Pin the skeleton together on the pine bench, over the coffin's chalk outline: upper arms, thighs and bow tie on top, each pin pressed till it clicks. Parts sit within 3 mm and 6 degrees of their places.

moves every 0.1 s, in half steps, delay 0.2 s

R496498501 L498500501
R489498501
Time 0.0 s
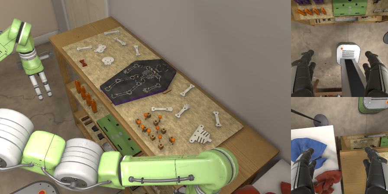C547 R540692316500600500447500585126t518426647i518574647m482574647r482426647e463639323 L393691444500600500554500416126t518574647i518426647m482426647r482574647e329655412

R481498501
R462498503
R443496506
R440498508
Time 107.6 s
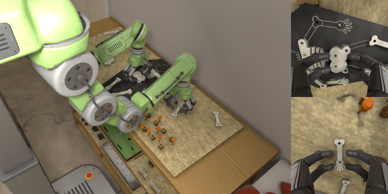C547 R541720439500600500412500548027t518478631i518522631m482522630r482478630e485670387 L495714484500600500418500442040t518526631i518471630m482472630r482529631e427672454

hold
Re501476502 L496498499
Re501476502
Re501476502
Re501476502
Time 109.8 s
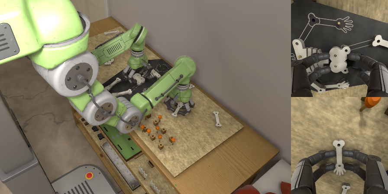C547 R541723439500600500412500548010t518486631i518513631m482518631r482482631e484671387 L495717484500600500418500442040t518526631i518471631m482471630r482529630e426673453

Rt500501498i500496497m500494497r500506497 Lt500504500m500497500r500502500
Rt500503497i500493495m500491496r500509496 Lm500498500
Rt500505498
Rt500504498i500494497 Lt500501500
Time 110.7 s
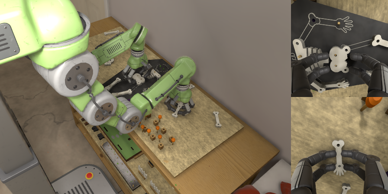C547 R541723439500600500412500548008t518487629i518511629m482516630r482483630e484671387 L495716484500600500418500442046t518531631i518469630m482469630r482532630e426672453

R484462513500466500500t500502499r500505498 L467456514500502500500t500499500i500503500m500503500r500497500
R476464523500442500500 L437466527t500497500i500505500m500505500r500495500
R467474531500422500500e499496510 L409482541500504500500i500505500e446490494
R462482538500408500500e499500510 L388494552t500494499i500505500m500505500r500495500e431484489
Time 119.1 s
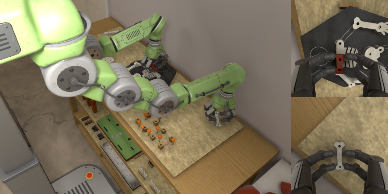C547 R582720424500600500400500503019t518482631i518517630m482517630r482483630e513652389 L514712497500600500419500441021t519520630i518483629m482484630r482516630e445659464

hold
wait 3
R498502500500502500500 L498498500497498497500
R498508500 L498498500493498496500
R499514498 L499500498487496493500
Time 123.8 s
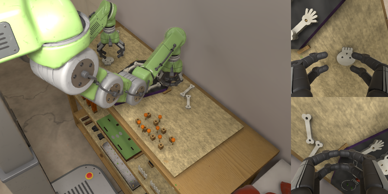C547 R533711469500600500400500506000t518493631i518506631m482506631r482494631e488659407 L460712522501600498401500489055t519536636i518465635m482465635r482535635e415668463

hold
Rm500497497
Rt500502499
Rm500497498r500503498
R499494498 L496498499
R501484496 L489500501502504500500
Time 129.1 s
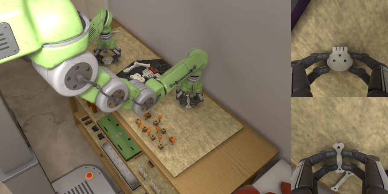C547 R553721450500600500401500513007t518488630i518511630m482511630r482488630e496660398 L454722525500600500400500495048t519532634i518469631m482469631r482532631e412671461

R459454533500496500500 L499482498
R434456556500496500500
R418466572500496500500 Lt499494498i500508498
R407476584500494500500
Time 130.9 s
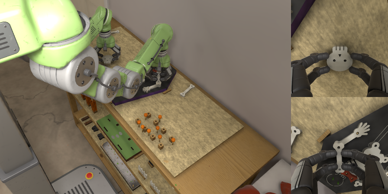C547 R520713481500600500400500506007t518488630i518511630m482511630r482488630e484657412 L454720525500600500400500495048t518533634i518469631m482469631r482532631e412671461

R499498496 Lt500494498i500508498m500509498r500492498
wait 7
R500500498
R500502498500502500500
R499502498500504500500
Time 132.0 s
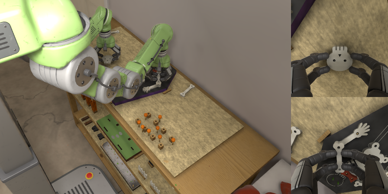C547 R520713480500600500400500506007t518488630i518511630m482511630r482488630e484657412 L454720525500600500400500495048t518532634i518469631m482469631r482532631e412671461

R499506498r500509495
R499508496
R499508496
Rt500502499i500495497m500494497r500507496
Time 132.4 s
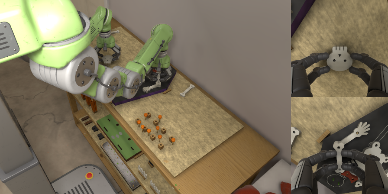C547 R520715481500600500400500508007t518488630i518511630m482511630r482488630e484657412 L454720525500600500400500495048t518532634i518469631m482469631r482532631e412671461

Rt500501500i500498499m500498499r500502499
Rt500499500i500501500m500501500r500499500
R500498498t500498500
Rt500497500i500503500m500502500r500498500 L500496498500502500500
R500488498t500497500i500503500m500503500r500497500 L510486494500506500500
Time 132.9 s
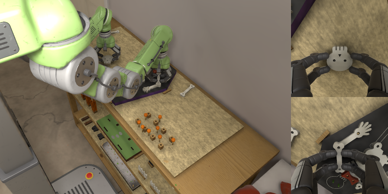C547 R520715481500600500400500508008t518487630i518511630m482512630r482488630e484657412 L454720525500600500400500495048t518532634i518469631m482469631r482532631e412671461

R501476494500502500500i500503500m500503500r500497500 L525476492500510500500
R516464487500508500500i500503500m500503500r500497500 L551464484500520500500
R535460478500516500500t500498500i500503500m500503500r500497500 L578458478500530500500
R565466463500528500500t500498501i500503501 L600464472500538500500
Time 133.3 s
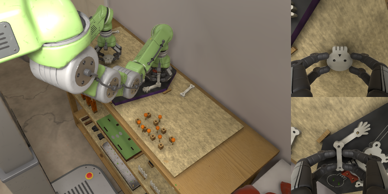C547 R521712480500600500401500510014t518484630i518515630m482515630r482485630e484657412 L459716523500600500400500503048t518532634i518469631m482469631r482532631e414669463

R593476449500540500500t500499501 L613476469500544500500
R608484441500548500500 L620486466500548500500
R613488438500550500500 L622494465500548498500
R611488437500550500500 L620496465500548498500
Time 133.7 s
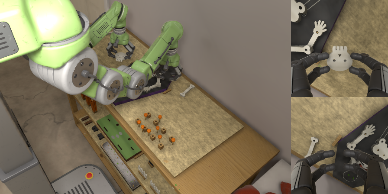C547 R539706471500600500407500536019t518483631i518517631m482517630r482483630e493654409 L482711518499600500406499533048t518532634i518469631m482469631r482532631e427664467

R602488441498546500500 L618498466500548498500
R575490455498534500500 L619496468500548498500
R549492471500522498500 L617498468499548496500
R522496485500512498500 L604502471499542496500
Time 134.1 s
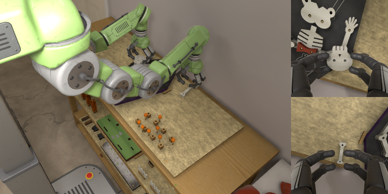C547 R559704460499600500423499563019t518483631i518518631m482517630r482482630e504649407 L507710511498600500422499563048t518532634i518469631m482469631r482532631e443656470

L584508476501534496500
L553510485501522496500
L525512492500510498500
L505512497
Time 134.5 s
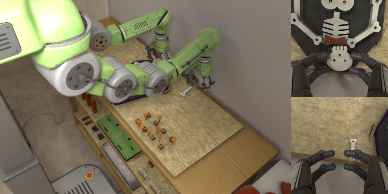C547 R563704458500600500426500567019t518483631i518518631m482517630r482482630e505648406 L526712506499600500440500580048t518532634i518469631m482469631r482531631e457646471

L498506500500500498500
hold
hold
hold
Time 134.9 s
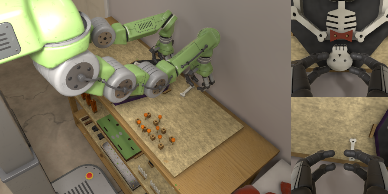C547 R563704458500600500426500567019t518483631i518518631m482517630r482483630e505648406 L527714506500600500441500581048t518532634i518469631m482469631r482531631e458645471

L498498500
hold
R496496499
hold
L496498499
hold
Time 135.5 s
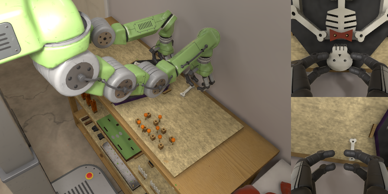C547 R563704458500600500426500567019t518483631i518518631m482517630r482482630e505648406 L527714506500600500441500581048t518532634i518469631m482469631r482532631e458645471

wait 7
L494496499
hold
hold
hold
hold
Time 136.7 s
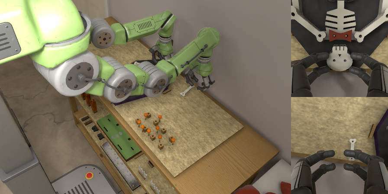C547 R562704458500600500426500567019t518483631i518518631m482517630r482483630e505648406 L527714506500600500441500581048t518532634i518469631m482469631r482532631e457645471

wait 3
L497500497
L497502497
L497506497
L497510497
L496514499
L496510499
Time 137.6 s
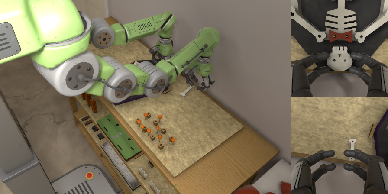C547 R562704458500600500426500567019t518483631i518518631m482517630r482483630e505648406 L526716506500600500441500581048t518532634i518469631m482469631r482532631e457646471

L496506499t500495499i500506499m500507499r500494499
Lt500498500i500502500m500502500r500498500
L497496497t500501501i500500501m500499500r500501501
L497494497t500502502i500499502r500502502
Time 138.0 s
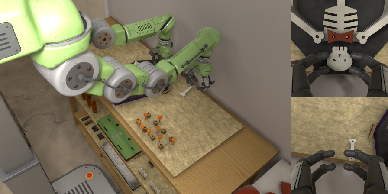C547 R562704458500600500426500567019t518483631i518518631m482517630r482483630e505648406 L526717506500600500441500581048t519532634i518469632m482469632r482531632e457646471

R496500499 L499492498t500502502i500497503m500498501r500503503
R489510510 L498486500t500502502i500497503m500497502r500502503
R480524524 L496476501m500496504r500501502
R468542537 L490464508t500501500i500499501r500501501
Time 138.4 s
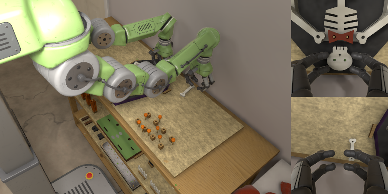C547 R562705459500600500426500567019t518483631i518518631m482517630r482482630e505648406 L527716506500600500441500581053t519535636i518466635m482467633r482534635e457646471

R462554546 L480454522
R468552535 L462458546t500500499
R480536522 L443468570
R490522508 L430478590
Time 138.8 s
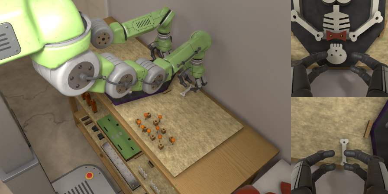C547 R555716468500600499426500567019t518483631i518518631m482517630r482483630e503646411 L521707513500600500441500581054t519535636i518465636m482464636r482535636e455646473

R496510501 L425482599
L423484600i500499500
L421484600
L421484600
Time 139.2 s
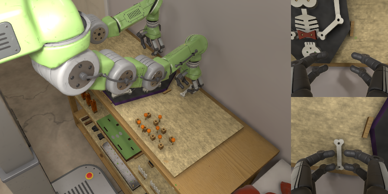C547 R555719469500600500426500567019t518483631i518518631m482517630r482483630e503645412 L508704531500600500441500581054t519535636i518465636m482464636r482535636e448646482

L423484600
L426484597
L430486588
L448488565
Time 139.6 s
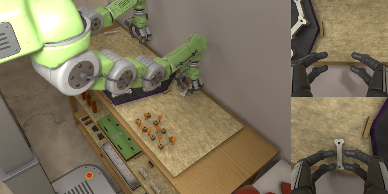C547 R555719469500600500426500567019t518483631i518518631m482517630r482483630e503645412 L492702552500600499441501581055t519535636i518464635m482464636r482535636e442641493

R497498495 L465490541
L483492516
L493496502
hold
